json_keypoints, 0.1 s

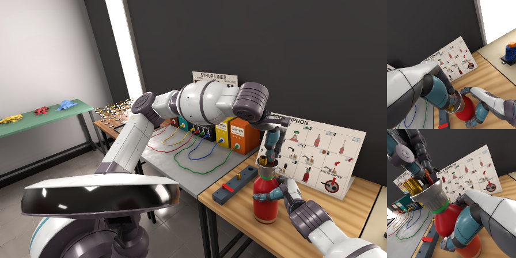R 688 -4 989, -1 86 -50, 100 1 1, 85, tips 22 5 154, 30 110 154, 6 111 154. L 689 -25 1157, -1 -1 -100, -100 -10 1, 0, tips 22 -43 153, 25 -70 156, 9 -55 83. Base. Camera 117 -340 1577, 55 72 -43, 76 -65 -11
{"right": {"points": [688.3, -107.5, 1049.2, 635.0, -4.3, 988.5, 740.2, -3.3, 989.2], "thumb": [22.2, 4.7, 153.5], "index": [30.2, 109.6, 154.5], "middle": [6.1, 111.1, 154.5]}, "left": {"points": [689.8, -23.5, 1276.8, 679.1, -25.7, 1156.9, 699.0, -23.8, 1156.8], "thumb": [21.9, -42.8, 153.4], "index": [24.5, -70.5, 155.6], "middle": [9.0, -55.0, 83.1]}, "base": [0.0, 0.0, 0.000]}

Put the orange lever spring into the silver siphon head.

{"right": {"points": [688.1, -107.6, 1049.3, 642.3, -4.2, 989.0, 732.7, -3.4, 989.3], "thumb": [25.0, 35.6, 151.5], "index": [29.2, 89.9, 153.6], "middle": [6.5, 99.3, 154.2]}, "left": {"points": [689.8, -23.5, 1270.8, 679.1, -25.7, 1150.9, 699.0, -23.8, 1150.8], "thumb": [23.8, -48.6, 151.5], "index": [25.2, -64.4, 153.3], "middle": [9.0, -54.5, 83.4]}}
